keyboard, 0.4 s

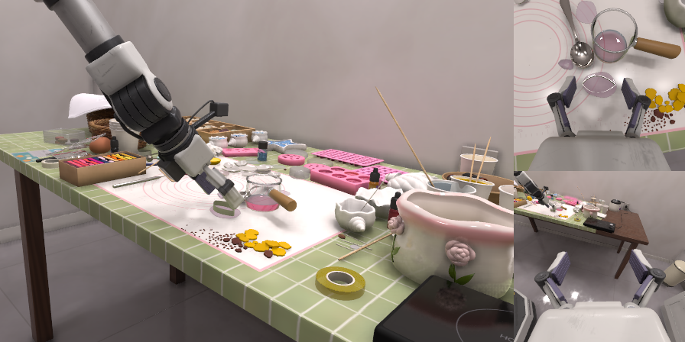R -102 5 -247, 53 14 84, 84 -19 -50, 96. L -49 227 678, 53 75 40, 60 0 -80, 76. Camera 1012, 1 26 97, 100 -5 0

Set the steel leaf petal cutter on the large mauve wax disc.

L> a28 r59 s22
